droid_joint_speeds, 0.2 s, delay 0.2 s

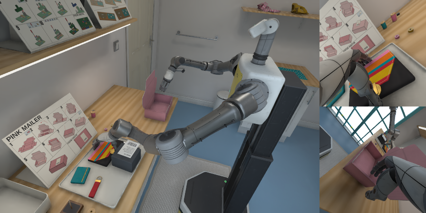R joints 19 60 -16 109 90 -69 -66, 582 -359 118, 31 1 -95, 2 100 1, 56, tips 13 15 134, 25 87 135, 6 87 135, -11 87 131. L joints 52 54 -77 84 35 -41 66, 744 312 20, 1 0 -100, -100 3 -1, 104, tips 8 18 129, 25 -113 134, 6 -113 135, -11 -113 131. Torso joints 820. Base. Camera 294 1006 851, 19 -81 -55, -96 -27 7

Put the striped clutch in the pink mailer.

[-0.01, 0.01, 0.01, 0.01, 0.00, 0.00, 0.00, 0.47, 0.000, 0.000, 0.000, 0.000, 0.000, 0.000, 0.000, 0.000, 0.000, 0.000, 0.000, 0.000, 0.06, 0.09, 0.03, 0.15, 0.07, -0.10, -0.01, 0.05, 0.000, 0.000, 0.000, 0.000, 0.009, 0.002, 0.000, 0.000, 0.000, 0.000, 0.000, 0.000, 0.000, 0.000, 0.000, 0.00]
